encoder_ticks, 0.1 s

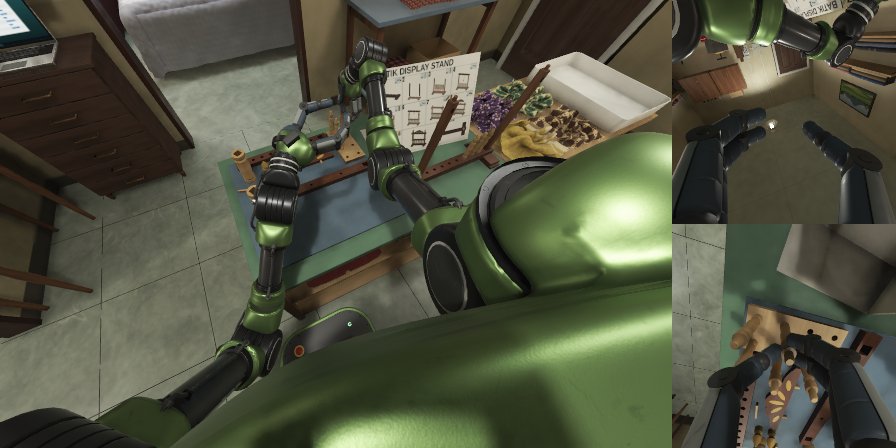R joints 19 54 61 24 -83 145, 767 -406 122, 0 0 -100, -94 -35 0, 5, tips 0 -10 145, 12 11 146, -12 14 147. L joints -41 13 123 -14 -26 -83, 492 -222 362, 24 -94 23, 91 30 27, 39, tips 0 29 145, 12 -28 146, -12 -27 146. Torso joints 485. Base. Head -26 61. Camera 93 -30 673, 43 -21 -88, -43 -90 0
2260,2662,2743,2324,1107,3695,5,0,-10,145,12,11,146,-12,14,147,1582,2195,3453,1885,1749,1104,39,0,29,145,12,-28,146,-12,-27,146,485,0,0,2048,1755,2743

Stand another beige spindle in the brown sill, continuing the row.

2257,2679,2767,2323,1068,3674,0,0,2,140,12,3,143,-12,2,142,1582,2195,3453,1885,1749,1104,40,0,29,145,12,-28,146,-12,-27,146,485,0,0,2048,1756,2743
